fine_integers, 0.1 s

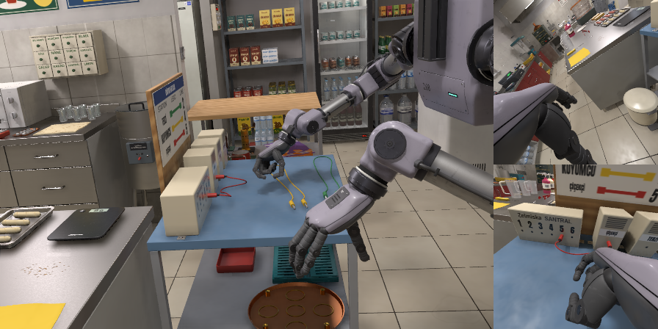R 420 -482 66, 8 47 -88, 93 -35 -10, 11, tips 16 29 108, 23 65 110, 5 44 74, -11 40 66, -27 37 59. L 412 290 186, 0 0 -100, -100 0 0, 96, tips 15 12 123, 26 -105 124, 5 -106 125, -16 -106 122, -40 -102 103. Base. Camera 585 1001 596, -6 -95 -30, -99 9 -9
42010,-48216,6645,-22753,-15374,-4815,1073,1553,2855,10843,2250,6485,10983,500,4371,7384,-1133,4030,6594,-2701,3743,5943,41237,28951,18600,22194,-22208,-5,9600,1501,1197,12309,2592,-10542,12444,500,-10619,12530,-1611,-10632,12169,-3972,-10202,10318,0,0,0

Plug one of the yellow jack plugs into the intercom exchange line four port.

39675,-45233,5936,-21177,-17297,-4487,1098,1488,2873,10865,2275,6487,10980,500,4372,7395,-1150,4028,6604,-2724,3736,5949,41240,28945,18605,22200,-22215,-15,9600,1502,1196,12309,2592,-10540,12444,500,-10617,12530,-1611,-10632,12169,-3972,-10201,10319,-6,3,-3
